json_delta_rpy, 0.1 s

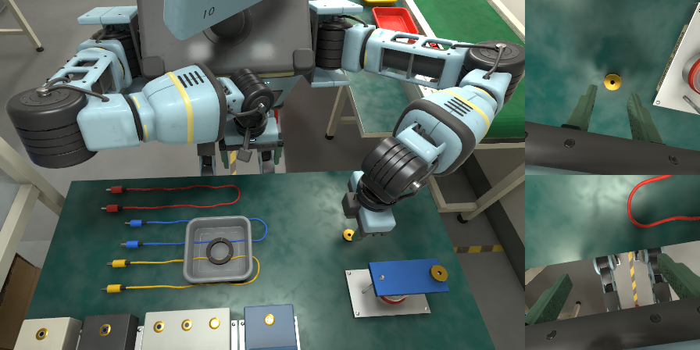R 305 33 48, 0 1 -100, 0 -100 -1, 110. L 502 229 64, 0 0 -100, 100 -5 0, 40. Base. Camera 739 -3 644, -55 8 -83, 11 99 2

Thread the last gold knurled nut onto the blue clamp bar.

{"left": {"position": {"x": 0.0, "y": -0.1, "z": -3.9}}}
